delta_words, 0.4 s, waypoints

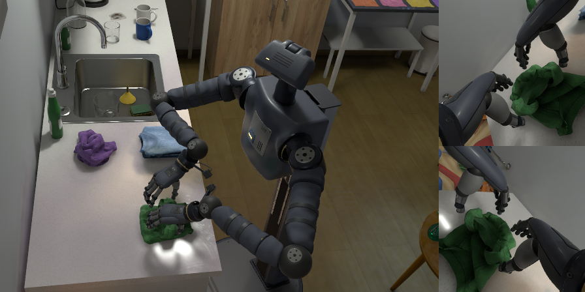R -50 1364 1219, -17 98 -12, -80 -20 -56, 81, tips 14 -2 125, 21 95 126, 4 94 126, -13 95 122, -27 94 108. L -29 1363 1104, -21 98 5, 94 21 -25, 81, tips 15 2 124, 21 -95 126, 4 -94 125, -13 -95 122, -27 -95 107. Base. Camera 1434, 7 66 74, 99 -11 0

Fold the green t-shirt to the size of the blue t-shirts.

R right 1 down 33 near 2 tipaway 5 tipright 7 open 1t500501500i500501500m500502500r500501500l500502499 L down 34 away 1 tipnear 2 tipright 9 open 1t500499500i500499500m500498500r500499500l500498499 B500500500
